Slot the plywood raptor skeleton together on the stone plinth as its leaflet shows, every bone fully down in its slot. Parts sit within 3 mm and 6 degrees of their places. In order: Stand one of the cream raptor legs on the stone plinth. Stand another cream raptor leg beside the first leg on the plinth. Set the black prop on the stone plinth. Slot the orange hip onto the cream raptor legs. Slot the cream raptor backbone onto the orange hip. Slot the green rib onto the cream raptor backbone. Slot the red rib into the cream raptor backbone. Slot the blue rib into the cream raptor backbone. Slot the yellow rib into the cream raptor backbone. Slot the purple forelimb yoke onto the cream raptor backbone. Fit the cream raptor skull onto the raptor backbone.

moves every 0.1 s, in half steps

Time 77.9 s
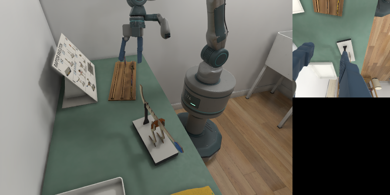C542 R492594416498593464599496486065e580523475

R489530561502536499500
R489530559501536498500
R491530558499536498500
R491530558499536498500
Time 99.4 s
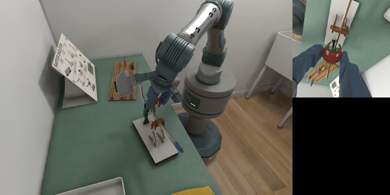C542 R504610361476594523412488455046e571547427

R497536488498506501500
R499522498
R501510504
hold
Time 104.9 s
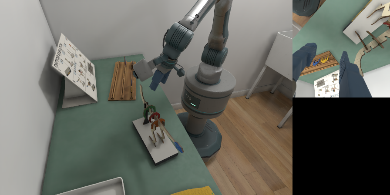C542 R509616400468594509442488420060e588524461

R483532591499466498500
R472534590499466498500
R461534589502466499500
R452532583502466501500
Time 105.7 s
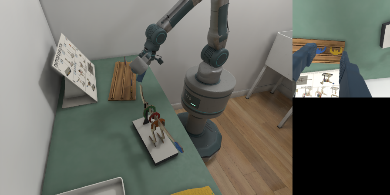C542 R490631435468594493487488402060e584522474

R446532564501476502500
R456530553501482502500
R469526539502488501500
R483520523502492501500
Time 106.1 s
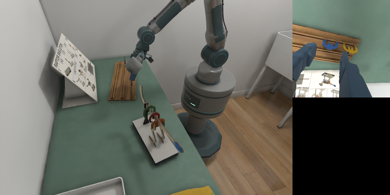C542 R480638446469594488502488401060e576524476

R494514510
R501508502
R502502499500500500500
hold
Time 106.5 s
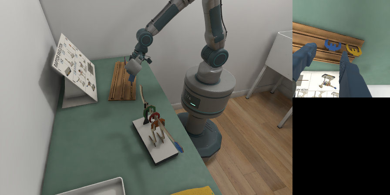C542 R479641447469594488503489401060e574525476

R502496501
hold
R502504499
R502512499
R502526499
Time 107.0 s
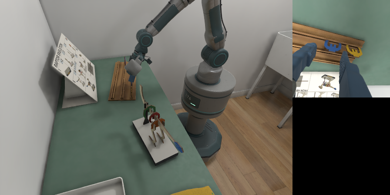C542 R479642447469594488503489401060e573525476

R502534501
R502534501
R502528501
R502518501
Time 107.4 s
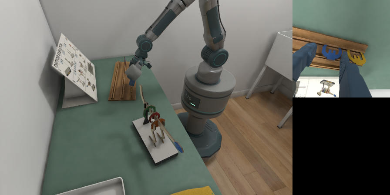C542 R479650448469594488503489401060e569527475

R502510501
R502504501500500500486
hold
hold
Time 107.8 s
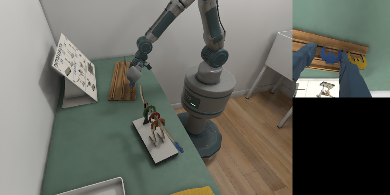C542 R479651448469594488503489401060e568528475

hold
hold
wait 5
R503496497
hold
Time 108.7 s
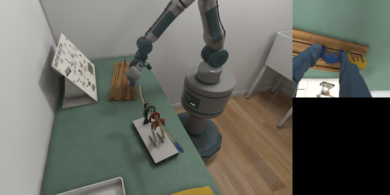C542 R479651447469594488503489401049e568528475

R503498497
R504498499
hold
hold
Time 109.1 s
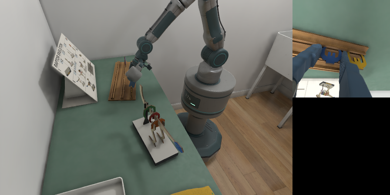C542 R479651447469594488503489401049e568528475

R502488499
R502474499
R502452499500496500500
R503434497500488500500
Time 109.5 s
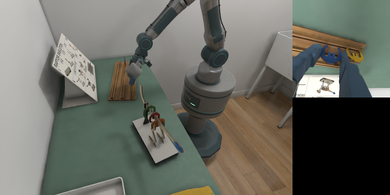C542 R479644447469594487506489401049e571526475

R506418490500478500500
R509412481500470500500
R515416469500464500500
R517426461500462500500
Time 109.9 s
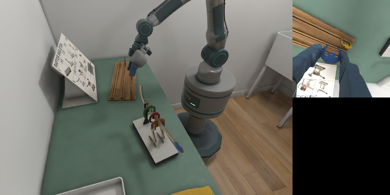C542 R481627442472594481528489405049e579523478

R517436456500464500500
R521444453499464498500
R522448451499464498500
R520452451500462500500
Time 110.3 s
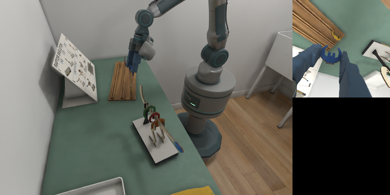C542 R485616432479594475553489416049e583522478

R522458451500462500500
R522460451499464498500
R524464448498464499500
R522466449498464499500
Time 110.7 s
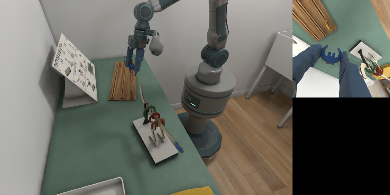C542 R489608422486594470574489433049e583522476

R524466450500464500500
R524466450500464500500
R524468448500462500500
R522470449499464498500
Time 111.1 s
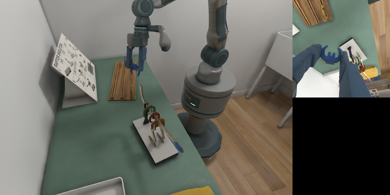C542 R494601411495595468589490456049e582523473

R524470448499464498500
R524468450498464501500
R526468450498464501500
R526470448499464498500
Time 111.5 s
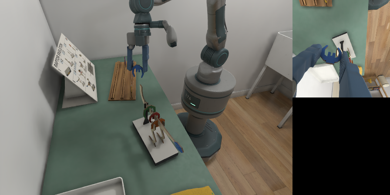C542 R499595400504594467598489481049e579524469

R525474444499462498500
R526480441500462500500
R529488439500464500500
R529500437500464500500
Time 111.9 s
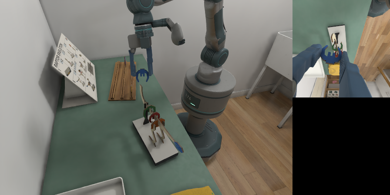C542 R504592387513595470599489508049e574528462

R525524444498464499500
R522548457498466499500
R514566476500466500500
R508576490500468500500
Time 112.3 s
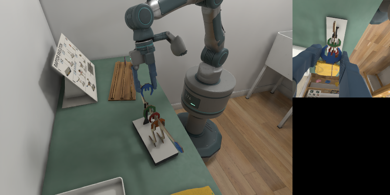C542 R508603378520595475594489534049e569532454

R504572499500476500500
R503558503498484501500
R503538503
R501522504
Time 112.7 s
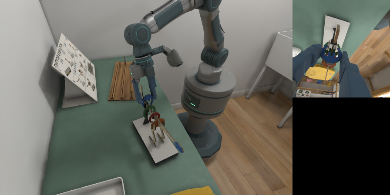C542 R508615378523594476590489543049e566534452

R501508502
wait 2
R502498501
hold
R501502502
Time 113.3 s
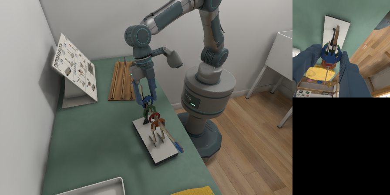C542 R508616378522594476590489543049e566534452

R501506502502500499500
R501510502
R501510502
R501510504
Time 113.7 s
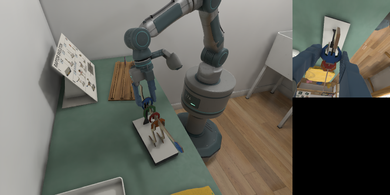C542 R508618378523595477590489542049e565535451

R503508503
R502508501
R501508502
R501510502
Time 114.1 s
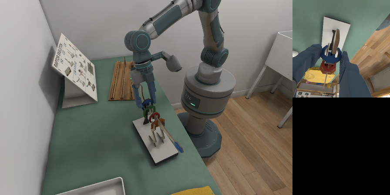C542 R508621379523595477590489542049e565535451

R501508502
R502508501
R502508501
R502508501
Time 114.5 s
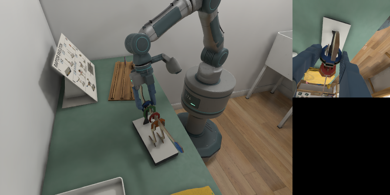C542 R508623378523595477590489542049e565536451

R501508502
R501508502
R501506502
hold
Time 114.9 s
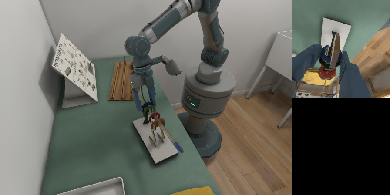C542 R508625379523595477590489542049e564536450

R502498501
hold
hold
R501498502501500502509
hold
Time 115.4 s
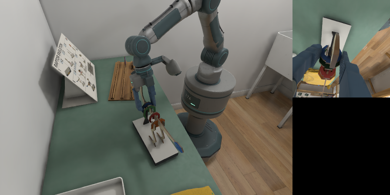C542 R508625379522595477590489542049e564536450

R502498501
hold
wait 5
R501498502
hold
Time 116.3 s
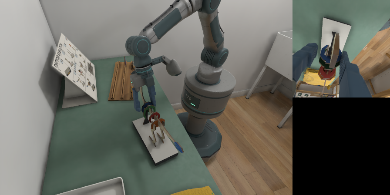C542 R508625379522595477590489542058e565536450

hold
R501496502
R502486501
R503474503
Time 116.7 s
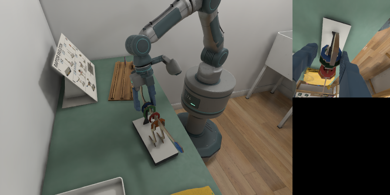C542 R508624379522595477590489542058e565536450

R502452501500504500500
R501436502500508500504
R499428504500520500500
R495428512500532500500
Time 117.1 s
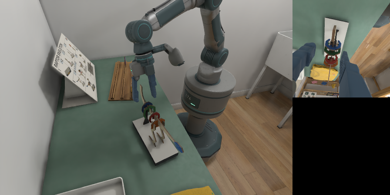C542 R508610379519595475594489532062e568533453

R489436521500536500500
R483448529498538501500
R479464539498538501500
R478474543500538500500
